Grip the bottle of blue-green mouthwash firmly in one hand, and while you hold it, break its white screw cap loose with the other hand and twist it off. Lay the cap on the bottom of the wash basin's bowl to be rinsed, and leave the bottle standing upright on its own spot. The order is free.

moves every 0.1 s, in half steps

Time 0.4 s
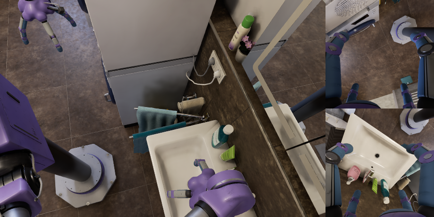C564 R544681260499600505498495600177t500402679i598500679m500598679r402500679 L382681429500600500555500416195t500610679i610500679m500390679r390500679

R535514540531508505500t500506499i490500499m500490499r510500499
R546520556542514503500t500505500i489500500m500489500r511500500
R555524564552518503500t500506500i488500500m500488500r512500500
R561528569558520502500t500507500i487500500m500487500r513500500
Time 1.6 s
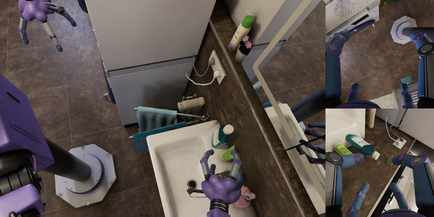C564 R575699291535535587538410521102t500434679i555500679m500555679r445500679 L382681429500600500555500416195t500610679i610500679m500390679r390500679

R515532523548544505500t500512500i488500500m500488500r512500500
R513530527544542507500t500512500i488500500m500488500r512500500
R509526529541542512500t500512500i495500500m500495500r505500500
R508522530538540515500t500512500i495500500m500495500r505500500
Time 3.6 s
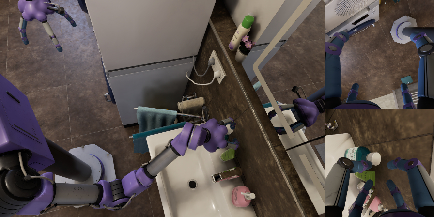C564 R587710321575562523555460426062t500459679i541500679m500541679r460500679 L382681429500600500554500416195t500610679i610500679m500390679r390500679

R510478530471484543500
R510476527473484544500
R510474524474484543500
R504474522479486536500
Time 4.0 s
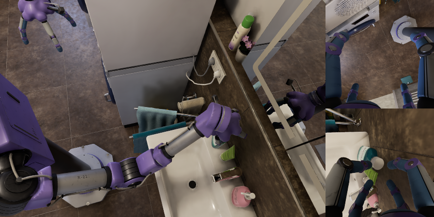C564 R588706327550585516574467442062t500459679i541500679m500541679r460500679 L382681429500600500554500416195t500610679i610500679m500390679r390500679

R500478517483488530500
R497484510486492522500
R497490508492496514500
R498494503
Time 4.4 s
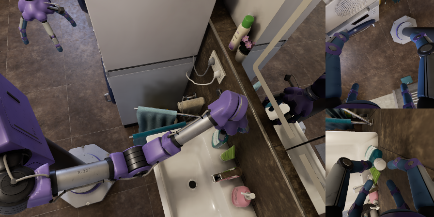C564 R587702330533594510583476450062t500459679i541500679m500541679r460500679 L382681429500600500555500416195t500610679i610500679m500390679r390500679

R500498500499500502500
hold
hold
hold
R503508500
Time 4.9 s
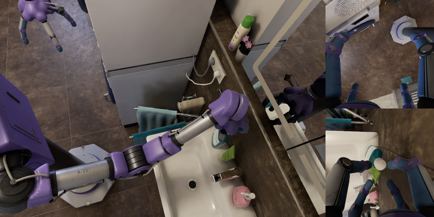C564 R587702329533594509583476450062t500459679i541500679m500541679r460500679 L382681429500600500555500416195t500610679i610500679m500390679r390500679

R506518502
R510532503
R514542505
R516550505
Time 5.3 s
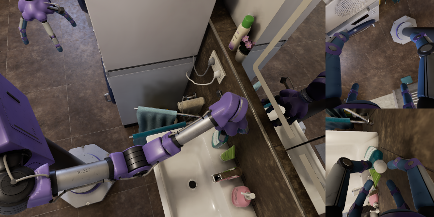C564 R589708330533594509583476450062t500459679i541500679m500541679r460500679 L382681429500600500555500416195t500610679i610500679m500390679r390500679

R516550505
R515542503
R512532504
R508522503
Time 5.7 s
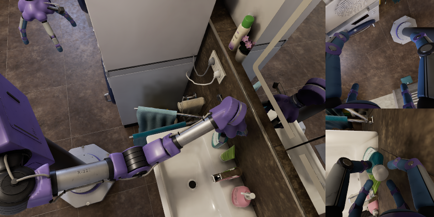C564 R592717331533594509583476450062t500459679i541500679m500541679r460500679 L382681429500600500554500416195t500610679i610500679m500390679r390500679

R503514502
hold
R500502500
hold
hold
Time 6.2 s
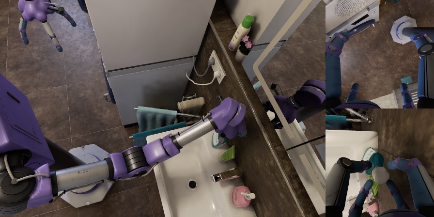C564 R593719331533594509583476450062t500459679i541500679m500541679r460500679 L382681429500600500554500416195t500610679i610500679m500390679r390500679

Rt500512500i488500500m500488500r512500500 L505512494496498499500t500488500i488500500m500512500r512500500
L511526485491498499500
Rt500513500i487500500m500487500r513500500 L522548474485496497500t500490500i489500500m500511500r511500500
Rt500512499i487500499m500497499r513500499 L528566461480492498500t500494500i489500500m500511500r511500500
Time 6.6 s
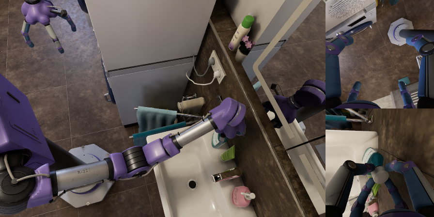C564 R593719331533594509583476450040t500471679i530500680m500531680r470500680 L385686426501600494556494417176t500598679i598500679m500402679r403500679

Rt500507496i489500494m500488494r511500494 L535586449472490497500t500495500i489500500m500511500r511500500
Rt500516489i473500483m500471483r527500483 L541596441468490496500t500495500i489500500m500511500r511500500
Rt500525482i460499470m500457470r540499470 L543600437465488494500t500493500i489500500m500511500r511500500
Rt500526483i461501472m500459472 L541598436463486493500t500492500i489500500m500511500r511500500
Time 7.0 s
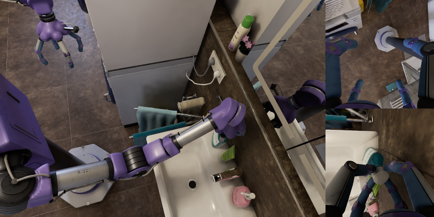C564 R593719331533594509583476450035t500473677i527499678m500528678r473501678 L393706414505596472562475426155t500590679i584500679m500416679r416500679

R498492499 L539590439463486493500t500492500i489500500m500511500r511500500
R494488498i462502474m500461475 L536582444464486491500t500492500i489500500m500511500r511500500
R485484497 L532578449467486491500t500491500i489500500m500511500r511500500
R478482496503500500500m501461474 L527576453469486492500t500491500i495500500m500505500r505500500
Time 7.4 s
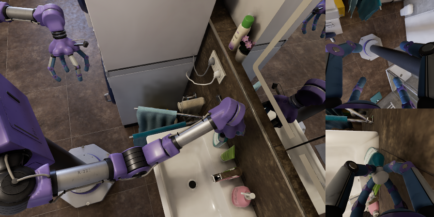C564 R591718331533594509583476450035t500474677i527499677m499528677r473501678 L400724400513585448567454442130t500579679i570500679m500430679r430500679

R474476496504500501500 L527574456470484490500t500491500i495500500m500505500r505500500
R465476494507496500500 L526574457469482492500t500491500
R455478494512492501500 L526574457469480492500t500496499i492500499m500508499r508500499
R446482496516490502500 L526574457467480491500t500496500i499500500m500501500r501500500
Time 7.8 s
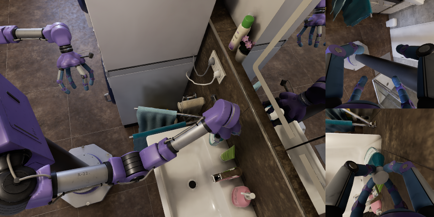C564 R584713330533593515584478451035t500474677i527499677m500528677r473501678 L406739390525569432570439464114t500569679i565500679m500435679r435500679

R436486500520488502500 L525576459469478492500t500492499i489500498m500511498r511500498
R424492502525484503500 L524576460470478493500t500497500i503500500m500497500r497500500
R414496502526482504500i463503474r539498472 L525574459472480494500
R409500503527480507500 L528572458472480494500i506500501m500494501
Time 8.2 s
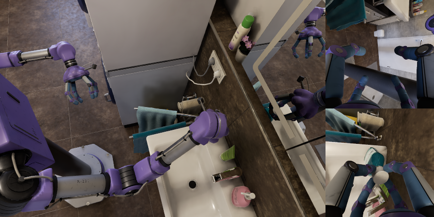C564 R568712331530589533589486457035t500474677i527499677m500528677r473501678 L412754381540550423570429490108t500565679i563500678m500437678r437500678

R404504502526480509500 L531570458471482496500
R403508501525480510500 L532570456472482497500
R401510500523480512500 L535570451474484498500
R396514501521478512500 L539576447473486500500
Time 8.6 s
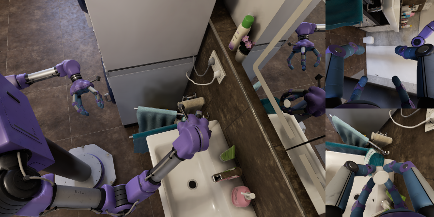C564 R548713332520584551595497468035t500474677i527499678m500528677r473501678 L419769372551532420568428515111t500565679i565500679m500435679r434500679

R391518500518478516500 L545580439471488499500
R388524498517478517500 L551582430470490500500
R386530494515478516500i462504474m501462475 L555584424470492503500
R385536488513476517500 L554578426473496503500
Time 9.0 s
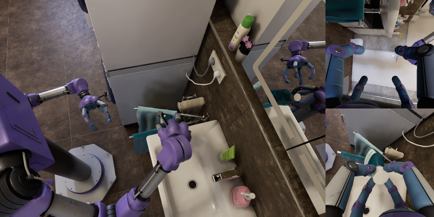C564 R524718332504579561598508483035t500474677i527499678m500528677r473501678 L430786357557513419566434536111t500565679i566500679m500434679r434500679

R386544484510476517500 L548568431478496504500
R392552478507476517500 L538550444483498503500
R400562474504476515500 L527534460489498502500
R410572467502476511500 L514518478
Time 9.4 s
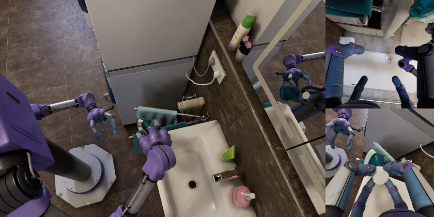C564 R503728329489577563599517497035t500474677i527499678m500528677r473501678 L438796346558502419566440545111t500565679i566500679m500434679r434500679

R421580460499478509500 L504506491499500502500
R431588455497478508500 L501502498
R440594454496480505500
R444598452498482503500i462505474r539497473
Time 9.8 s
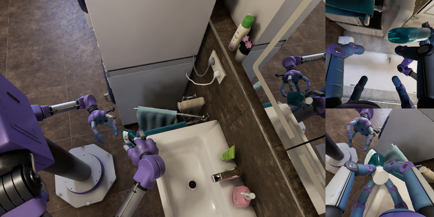C564 R486745321476577559597521512035t500474677i527499678m500528677r473501678 L439797344558501419566441546111t500565679i566500679m500434679r434500679

R445598450500484503500
R449594455503486502500
R452582460504488501500
R460562471504492501500
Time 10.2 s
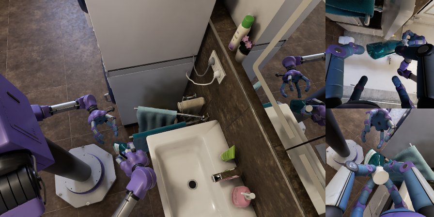C564 R473768310469577556595521524035t500474677i527499678m500528677r473501678 L439797344558502419566441546111t500565679i566500679m500434679r434500679

R471542482503496502500
R484524488
hold
hold
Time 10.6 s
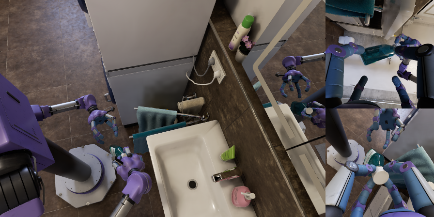C564 R469774307467576556594521526035t500474677i527499678m500528677r473500678 L439797344558502419566441546111t500565679i566500679m500434679r434500679

R502498501i462506473m500462476r539496472
hold
hold
R495498506503500502500
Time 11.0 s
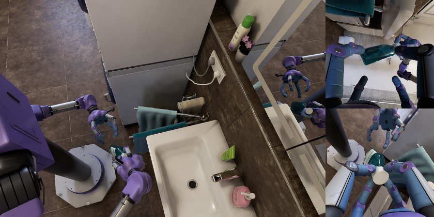C564 R469774307467576556594521526035t500474677i527500678m499528677r473500678 L439797344558502419566441546111t500565679i566500679m500434679r434500679

R488498516506500502500
R477500528508502503500
R470500538510504503500
R462498549510506503500m502463477
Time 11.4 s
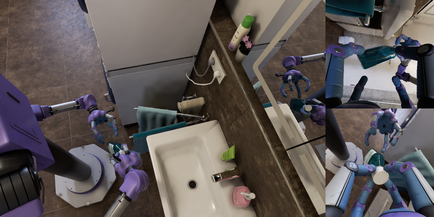C564 R465774313468573560594521526035t500474677i527500678m499528677r473500678 L439797344558502419566441546111t500565679i566500679m500434679r434500679

R460498555508504503500
R459496557506502502500
R463496555
R468496544
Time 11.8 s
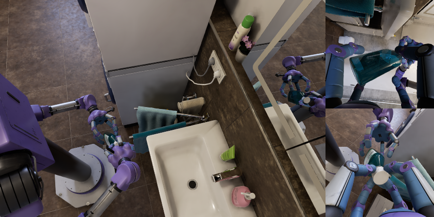C564 R457774324469571563595520525035t500474677i527500678m499528677r473500678 L439797344558502419566441546111t500565679i566500679m500434679r434500679

R477496535500502503500 Lt500494500i494500500m500506500r506500500
R482496524 Lt500488500i488500500m500512500r512500500
R488496516 Lt500488500i488500500m500512500r512500500
R495498506 Lt500488500i488500500m500512500r512500500
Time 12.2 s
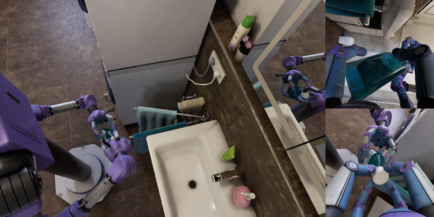C564 R452774330469571563595520523035t500474677i527500678m499528677r473500678 L439797344558502419566441546091t500555679i556500679m500444679r444500679

Lt500488500i488500500m500512500r512500500
Lt500488500i488500500m500512500r512500500
Li487500500r512500500
Lt500501499i491500500m500499499r499500500
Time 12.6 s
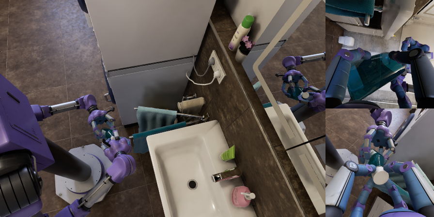C564 R452774330469571563595520524035t500474677i527500678m499528677r473500677 L439797344558502419566441546073t500545680i544500680m499453680r454499680

Lt500487495i485500494m501519493r517501494
Lt500475489i470499484m502536483r534501484
Lt500467484i460498476m502547475r545502475
Li462496478m504543477r542504477
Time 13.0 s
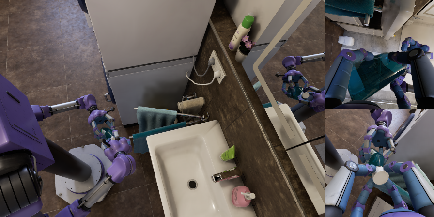C564 R452774330469571563595520524035t500474677i527500677m499528677r473500678 L439797344558501419566441547064t500542678i538504677m495459677r459495677

Li465493480m508539480r539508479
Li466492481m510537480r538510479
Li466491481m511537480r538511479
Lr538512479
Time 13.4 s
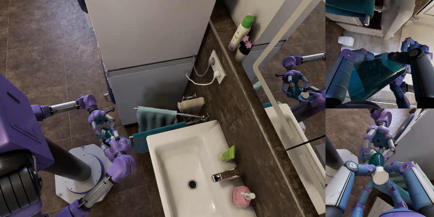C564 R452774330469571564595520524035t500474677i527500677m499528677r473500678 L439797344558501419566442547062t500542678i537505676m493460677r460494677

Li466490481m512537480r538513479
R502498501500500500500t500520489i470503482m502471484r531498481
Rt500507497i489502495m501489496r512499495 Li466489481m513537480r538515479
Rt500499500i501500500m500501500r499500500
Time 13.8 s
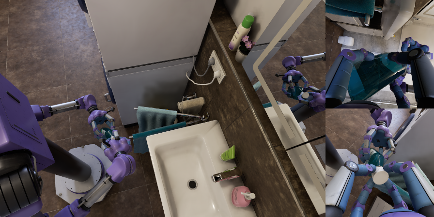C564 R452774330469571563595520524036t500473678i527499678m499528678r472500678 L439797344559501419566442547062t500542678i537505676m494460677r460494677

Rt500497500i503501500m500503500r497500500 L498500499i465487481m514537481r538517479
R500500500t500496499i504501499m500505499r496500499
Rt500489499i512501500m501512500r490500499 Lt499470486i465486480m515537480r538519479
Rt500489500i511500501m501510501r489501500
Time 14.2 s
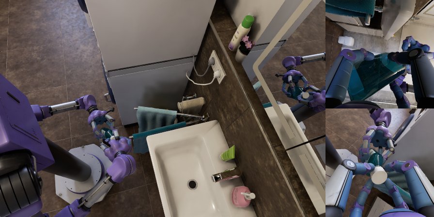C564 R452774331469571564595520524048t500466677i533500677m499534677r466500678 L439798344558501419566441547062t500542678i537504677m494460677r460494677

Rt500493501r492500500 Lt499470485i464485479m515537480r538521478
R500500500499500502500r497500501
R500500500491508513500t500500501r501500501 Lt499470485i464484479m516537480r537523478
R502500501483518527500
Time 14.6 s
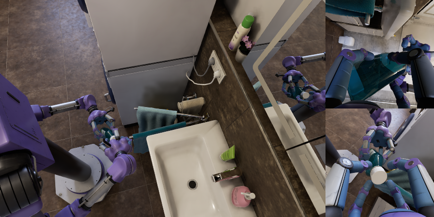C564 R452774330468571563595522523062t500459678i540500678m500540678r458500678 L439798344558502419566441546062t500542678i537504677m494460677r460494677

R503498500472526539500r501500500 Lt499470486i464482479m517537480r537524478
R504498501464532546500m500500501 Lt499470486m518537481r537525478
R504496501460534545500
R504496501461536541500 Lt499470485i464481478m519537480r537526477
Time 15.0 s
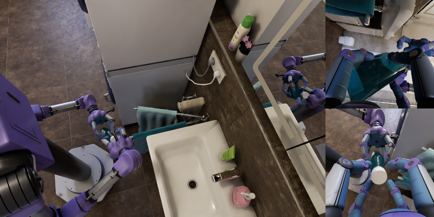C564 R453773330459573554584553492062t500459679i540500679m500541679r459500679 L439798344558502419566441546062t500542678i537504677m495460677r460494677

R504498501459536537500
R502498501459536532500 Lt499470486i464480478m520537480r537526478
R502496501460536528500 Lt499470486i464479478
R502496501465534521500 Lt499470486m521537480
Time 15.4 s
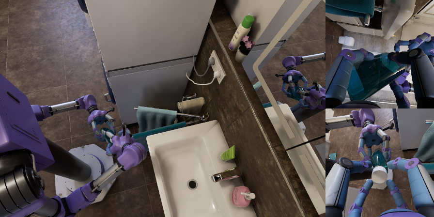C564 R453773330454576545565564459062t500459679i540500679m500541679r459500679 L439798344558502419566441546063t500542678i538504677m495459677r460494677

R502498501472528514500t500505500i496500500m500495500r505500500 Lt499470485i464479478m521537479
R502500501483516507500t500512500i489500500m500487500r512500500 Lt499470485i464478478m522538479
R500500500t500512500i489500500m500487500r512500500 Lt499470486
Rt500512500i488500500m500487499r512500500 Lt499470486i464477478m523538479
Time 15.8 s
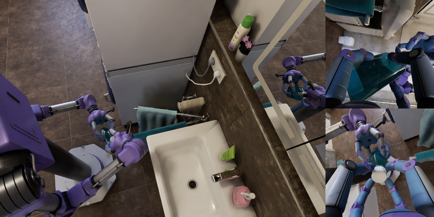C564 R454772330454579539551560438042t500470679i532500679m500531680r468500679 L439798344558502419566441546063t500541678i538504677m495459677r460494677

Rt500511500i488500500m500493499r502500500 Lt499470486
Rt500504498i495500498m500492497r507500497 Lt499470485i463477477m524538478
Rt500514491i482500489m499475486r524500487 Lt498470485i463476477r537527478
Rt500520486i473500482m500466479r533500480 Lt498470485
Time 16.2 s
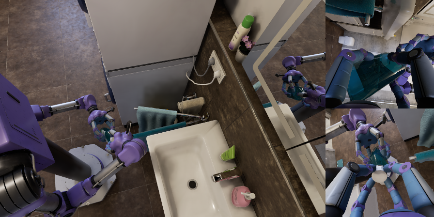C564 R454772330454580539551560439035t500473679i526500678m500528680r471500679 L439797344558502419566441546063t500541678i538503677m495459677r460494677

Rm499467480 Lt498470485m525539477
Rt500520488i474500484r531501482 Lt498470485
R501498498500498500500 Lt498470485
R501498498506488495500 Lt498470485m526539477
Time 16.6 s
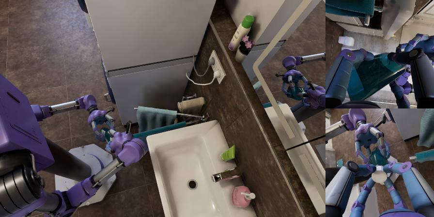C564 R454773330454580539551560439034t500474678i526500678m501527679r471499678 L439797344558502419566441546063t500541678i538503677m495459677r460494677

R500498500515478489500t500522488i473500483m499466479r533501481 Lt498470485
R500498500521468485500t500524486i469500480m500462476r537502477 Lt498470485
R501498498523464482500t500527483i466498477m502459472r541504473 Lt498470485
R503498500525458479500t500528482i466497476m504457470r543506470 Lt498471485
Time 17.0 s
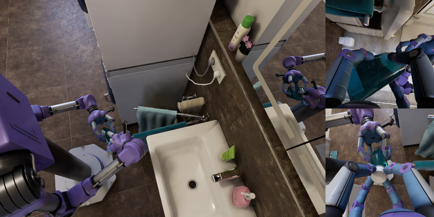C564 R453773330454579539565561455033t500474678i524503677m495527679r471495679 L439797343559502419566440546062t500541677i538504677m496459677r460494677

R501498498529452477500i467495477m508457470r543509471 Lt498470485
R501496498536440471500i470492479m512458470r544513471 Lt498470485
R501496498542430466500t499527483i472489480m516458471r544516470 Lt498471485
R503496500547424462500t499527483i472487480m517458471r544517470 Lt498471485
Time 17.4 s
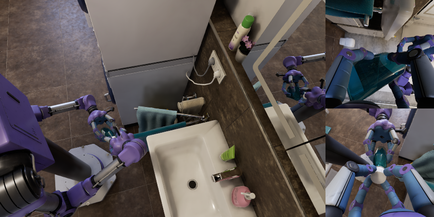C564 R453773330453579539587550503033t500475678i521505675m491527678r469492679 L439797343559503420565440546062t500541677i539505677m498459678r461492677

R503496500548422461500t499527483r544517470 Lt498471486
R503496500548420461500t499528482i466497477m504458471r542510471 Lt498471486
R502496501548420461500t499528482i461502475m494459472r537503475 Lt498471486
R502498501547422462500t499528482i459505473m488459471r534499476 Lt498471486
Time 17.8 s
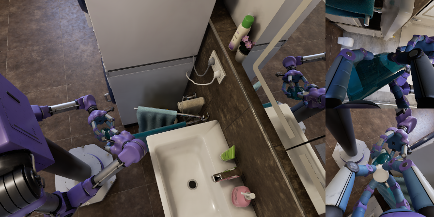C564 R453773330453579539577514563032t500474678i529494678m511526678r477505676 L439797344560501420566442548063t500541677i539504677m498459678r461493677

R503498500547422462500i459506473r534498476 Lt498471486
R503496500547422462500 Lt498471486
R502496501548420461500i459505473m488459471r534498476 Lt498471486
R502496501548420461500 Lt498471486
